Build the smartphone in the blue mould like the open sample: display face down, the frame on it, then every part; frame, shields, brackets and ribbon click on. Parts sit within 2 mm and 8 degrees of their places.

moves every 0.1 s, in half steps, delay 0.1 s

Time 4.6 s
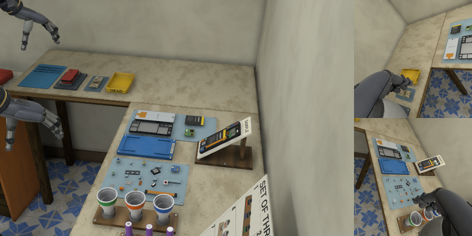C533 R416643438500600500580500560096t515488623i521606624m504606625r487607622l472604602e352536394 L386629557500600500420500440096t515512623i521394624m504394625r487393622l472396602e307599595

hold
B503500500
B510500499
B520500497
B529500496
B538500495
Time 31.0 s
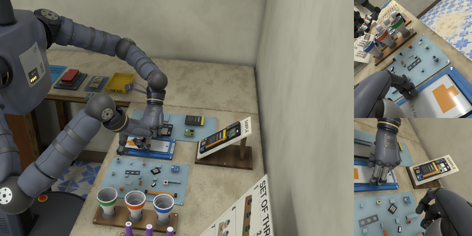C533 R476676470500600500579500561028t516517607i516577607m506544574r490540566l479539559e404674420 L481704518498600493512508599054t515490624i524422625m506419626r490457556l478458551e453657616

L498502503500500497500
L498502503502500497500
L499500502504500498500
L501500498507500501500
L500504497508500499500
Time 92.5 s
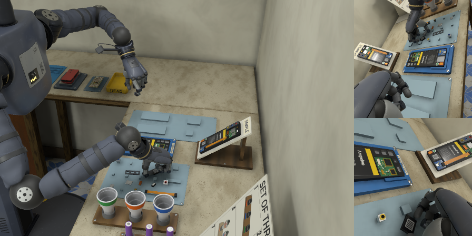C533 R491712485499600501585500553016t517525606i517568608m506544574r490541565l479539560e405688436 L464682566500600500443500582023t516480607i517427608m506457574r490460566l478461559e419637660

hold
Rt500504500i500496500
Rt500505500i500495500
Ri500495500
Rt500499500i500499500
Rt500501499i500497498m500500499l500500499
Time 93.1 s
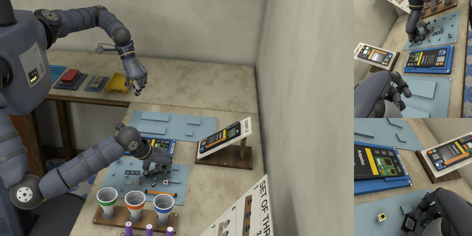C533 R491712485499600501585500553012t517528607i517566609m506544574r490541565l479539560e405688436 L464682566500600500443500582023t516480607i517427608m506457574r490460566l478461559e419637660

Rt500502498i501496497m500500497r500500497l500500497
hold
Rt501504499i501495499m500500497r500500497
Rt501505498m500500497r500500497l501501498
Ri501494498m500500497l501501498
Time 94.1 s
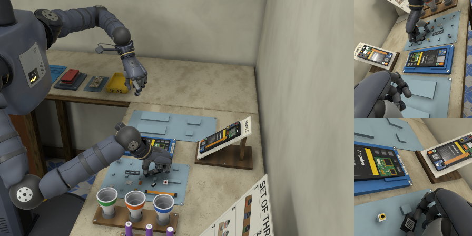C533 R491711485499600501585500553012t518528607i518565608m507544566r490541558l479541553e405688436 L464682566500600500443500582023t516480607i517427608m506457574r490460566l478461559e419637660

R495462506498510496500m500501497r500501498l500501498
R482450526498520493500
R465448548496530492500
R447462570492540491500
R438480586490548490500
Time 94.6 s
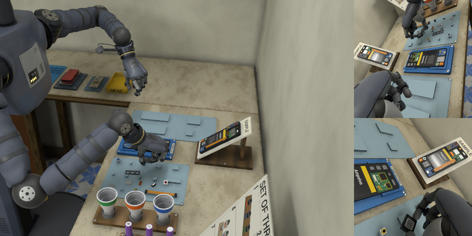C533 R486700492505600498593497537012t518528607i518565608m507545563r490542556l478542551e406691442 L464682566500600500443500582023t516480607i517427608m506457574r490460566l478461559e419637660

R434492593490550490500
R434498593490548490500e511520583
R435508589489542491500e514512580
R443514580491534493500e507512579
R460522555495520496500
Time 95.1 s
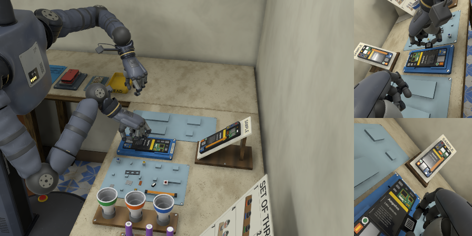C533 R469700515511598485599489495012t518528607i518565608m507545563r490542556l478542551e407697464 L464682566500600500443500582023t516480607i517427608m506457574r490460566l478461559e419637660

R479524530
R493516509
hold
hold
hold
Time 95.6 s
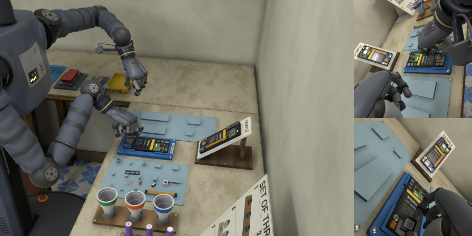C533 R465703521511598484599487490012t518528607i518565608m507545563r490542556l478542551e405698467 L464682566500600500443500582023t516480607i517427608m506457574r490460566l478461559e419637660

R501502498506498499500
R500502497510494497500
R498504496518492496500
R501504496522490494500
R501504496518492496500
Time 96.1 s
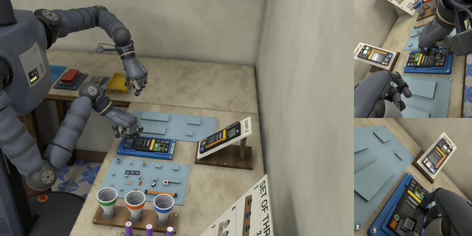C533 R465704521513599494599487493012t518528607i518565608m507545563r490542556l478542551e401700462 L464682566500600500443500582023t516480607i517427608m506457574r490460566l478461559e419637660

R500502497512494497500
R498506499508496499500
R500508500
R500508500
R500508500
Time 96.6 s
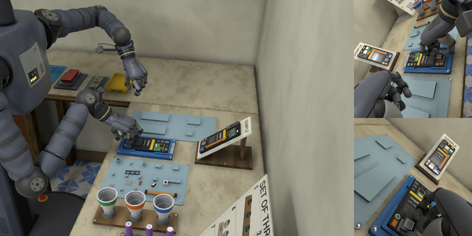C533 R465705521515599503599485496012t518528607i518565608m507545563r490542556l478542551e397700459 L464682566500600500443500582023t516480607i517427608m506457574r490460566l478461559e419637660

R500506500
R500504500t499506497r500501499
R500504500501500498500
R502502501504500498500
R500502500517500498500
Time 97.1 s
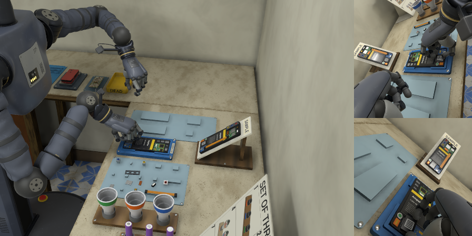C533 R465707521515599504599485496012t518528606i518565608m507545563r490543556l478542551e396701458 L464682566500600500443500582023t516480607i517427608m506457574r490460566l478461559e419637660

R500504497528498497500
R498504496520498498500
R497502498
R497502500502500504500
R497502500502500507500
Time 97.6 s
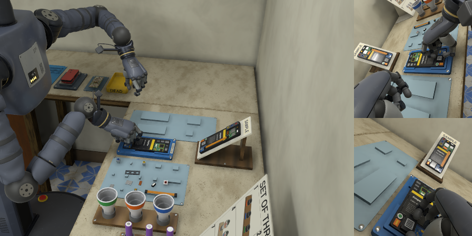C533 R465707521516597517599484495012t518529606i518566608m507545563r490543555l478542551e391701455 L464682566500600500443500582023t516480607i517427608m506457574r490460566l478461559e419637660

R500502500503500512500
R501502498502500517500
R503502500502500514500
R503502500501500508500t500503499i501495498
Rt500501500i500498500
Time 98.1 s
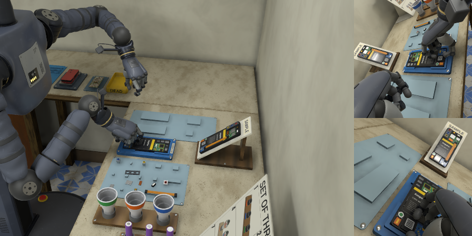C533 R464708521505598519600496494012t518529606i518566608m507545563r490543555l478542551e394701457 L464682566500600500443500582023t516480607i517427608m506457574r490460566l478461559e419637660

Rt500499500i500501500
Rt500498500i500503500
hold
hold
Rt500498500
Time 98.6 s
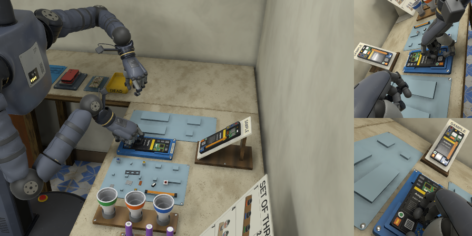C533 R465708521504598519600497494015t518527606i518568608m507545563r490543555l478542551e394701457 L464682566500600500443500582023t516480607i517427608m506457574r490460566l478461559e419637660

Rt499498500
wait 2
R500496500
R500488497t500500501i499500500
R503474490499500502500m500499503r500499502l500499501e519492495
R507466478496502502500t501503501i500495500m500499511r500497511l501497509
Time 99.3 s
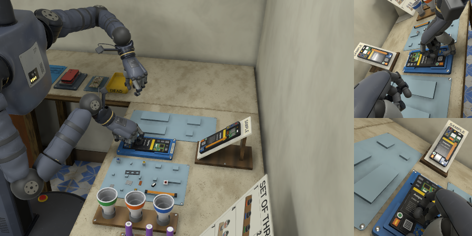C533 R465705520504598519600497494016t517525606i517568608m507544563r490543556l478542551e396700457 L464682566500600500443500582023t516480607i517427608m506457574r490460566l478461559e419637660

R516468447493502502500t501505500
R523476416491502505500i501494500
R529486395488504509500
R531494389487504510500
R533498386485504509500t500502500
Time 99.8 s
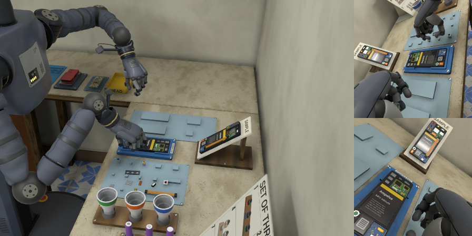C533 R471700498498599510600502491007t518530606i518562608m507544574r490540566l479539560e400695446 L464682566500600500443500582023t516480607i517427608m506457574r490460566l478461559e419637660

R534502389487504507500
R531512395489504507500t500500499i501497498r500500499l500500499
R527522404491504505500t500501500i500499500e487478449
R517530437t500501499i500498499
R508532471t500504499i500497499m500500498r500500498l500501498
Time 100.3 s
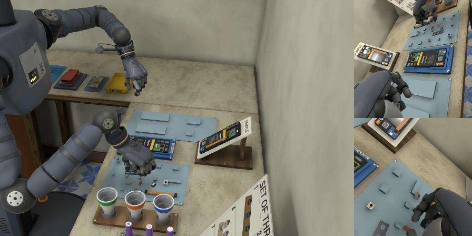C533 R478704472493600501599507488005t518532606i518560608m507544574r490540565l479539559e398689432 L464682566500600500443500582023t516480607i517427608m506457574r490460566l478461559e419637660

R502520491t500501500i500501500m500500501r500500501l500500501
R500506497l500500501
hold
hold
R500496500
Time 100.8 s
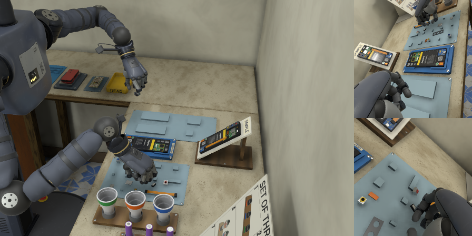C533 R479707470493600501599507488004t518534606i518561608m507544575r490540566l479539560e396690432 L464682566500600500443500582023t516480607i517427608m506457574r490460566l478461559e419637660

R500490503500498500500
R504482511500480500500
R507478521500460500500t500496500i499503500
R510482526500444497500
R509490530501434496500
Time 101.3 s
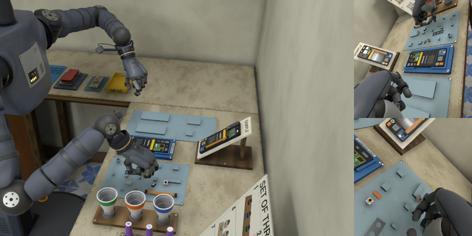C533 R480703474494600499599506514008t518531606i518563608m507544575r490540566l479539560e399687429 L464682566500600500443500582023t516480607i517427608m506457574r490460566l478461559e419637660

R511494531502430497500i500501500
R512498530502428497500
R511498529502428497500
R509500527504428498500
R511502529504428498500
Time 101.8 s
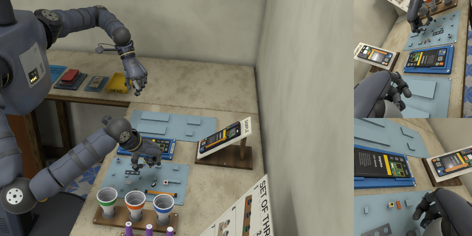C533 R483702482498600498568503573009t518530606i518564608m507544575r490540566l479539560e406681427 L464682566500600500443500582023t516480607i517427608m506457574r490460566l478461559e419637660

R512504530504430498500
R511508531504432498500
R511512531503436500500
R508518522501456498500
R506522512501478498500
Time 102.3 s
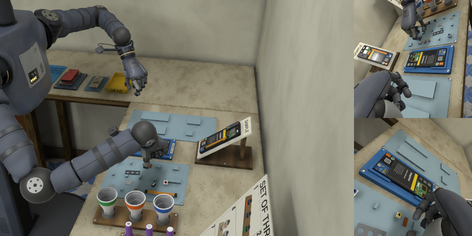C533 R486705490500600500518500598009t518530606i518564608m507544575r490540566l479539560e417677433 L464682566500600500443500582023t516480607i517427608m506457574r490460566l478461559e419637660

R501516506
hold
hold
hold
R501496498
R500490500
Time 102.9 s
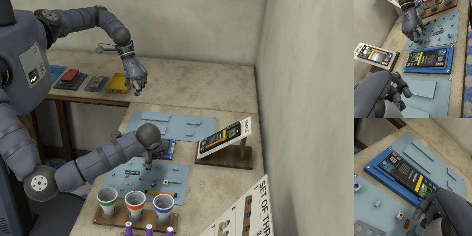C533 R486707491500600500514500599009t518530606i518564608m507544575r490540566l479539560e417677434 L464682566500600500443500582023t516480607i517427608m506457574r490460566l478461559e419637660

R502486507
R505488514
R504502511
R502516504
R500514500
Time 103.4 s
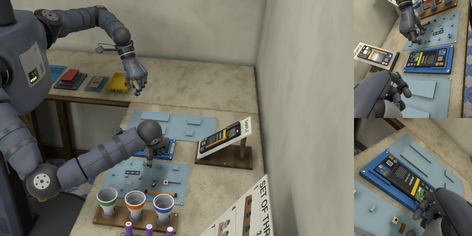C533 R487706493500600500515500599009t518530606i518564608m507544575r490540566l479539560e419677435 L464682566500600500443500582023t516480607i517427608m506457574r490460566l478461559e419637660

hold
hold
hold
R496508502
R493516502
R494522501
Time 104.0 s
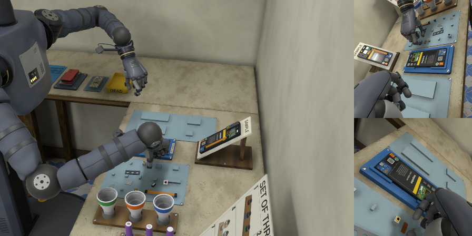C533 R486708493500600500515500599009t518530606i518564608m507544575r490540566l479539560e418678435 L464682566500600500443500582023t516480607i517427608m506457574r490460566l478461559e419637660

R498522499
R500518500
R499510502
hold
R500500500
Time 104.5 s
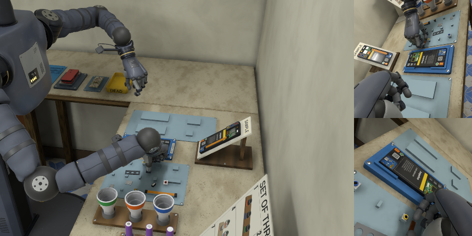C533 R486712493500600500515500599009t518530606i518564608m507544575r490540566l479539560e417679435 L464682566500600500443500582023t516480607i517427608m506457574r490460566l478461559e419637660

Rt499504500i500496500
Rt500505500
Ri501495500
Rt500499500i500499500
Rt500501499i500497499m500500499r500500499l500500499
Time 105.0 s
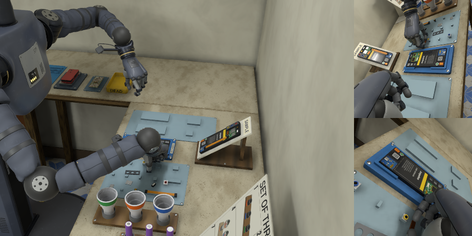C533 R486712493500600500515500599005t517532607i518561608m507544575r490540566l479539560e417679435 L464682566500600500443500582023t516480607i517427608m506457574r490460566l478461559e419637660

Rt500502498i500497498m500500497r500500497l501500497
hold
Rt501504498i501496498m500500497r500500497l501501497
Rm500500497r500500497l501500497
Rm500500497r500500497
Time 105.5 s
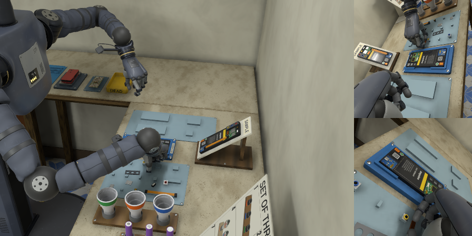C533 R486712493500600500515500599005t518532606i518561608m507544570r490540562l479540556e417679435 L464682566500600500443500582023t516480607i517427608m506457574r490460566l478461559e419637660

Rm500500497r500500497l500500498
hold
R500496500m500500497r499501498l500501499
R500488500
R499472504498500499500
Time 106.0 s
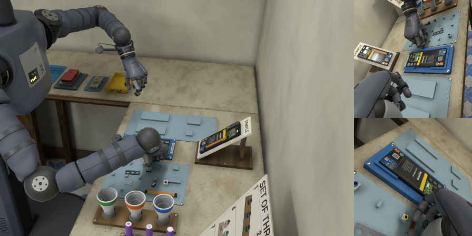C533 R486711493500600500515500599005t518532606i518561608m507544566r490541559l479540553e417679435 L464682566500600500443500582023t516480607i517427608m506457574r490460566l478461559e419637660

R502456514500498497500m500501498r500501499l500501499
R507448543501498496500
R512452575499500494500
R513478597499500494500
R513504600499498494500
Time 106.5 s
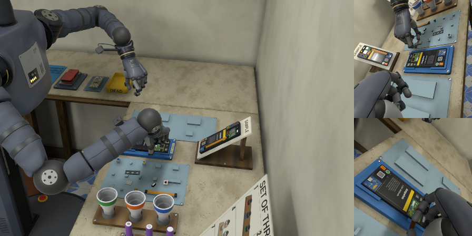C533 R488701508504600500514500599006t518532606i518561608m507545564r490541558l479541553e424676442 L464682566500600500443500582023t516480607i517427608m506457574r490460566l478461559e419637660

R510522571
R506526535500500497500
R501518511
hold
hold
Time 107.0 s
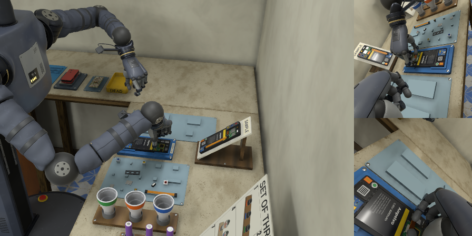C533 R490705518506600499513500599006t518532606i518561608m507545564r490541558l479541553e426678449 L464682566500600500443500582023t516480607i517427608m506457574r490460566l478461559e419637660

hold
R500506497501500496500
R500510497499500494500
R498510499498500496500
R499508502
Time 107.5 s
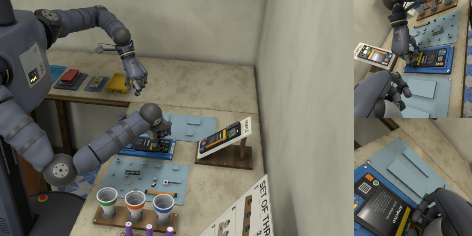C533 R490707518509600499513500599006t518532606i518561608m507545564r490541558l479541553e425679449 L464682566500600500443500582023t516480607i517427608m506457574r490460566l478461559e419637660

R500506500
R500504500
R500504500
Rt500503499r500501499
Rt500501500i500499500
